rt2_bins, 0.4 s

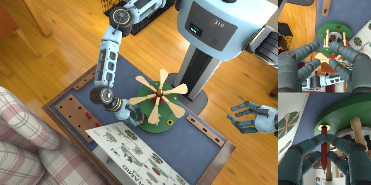R 530 6 91, -32 56 -77, -87 -50 0, 0, tips 19 -4 131, 19 9 131, -19 12 131, -19 -14 131. L 330 288 266, 6 -62 -78, 99 15 -5, 17, tips 18 16 131, 19 -16 131, -19 -15 131, -19 16 131. Base. Camera 727 169 884, -34 -28 -90, -68 73 3

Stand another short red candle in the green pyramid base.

0 128 128 119 128 128 128 255 128 128 128 128 128 128 128 128 128 128 128 128 128 128 128 128 128 128 218 128 128 128 128 128 128 128 128 128 128 128 128 128 128 128
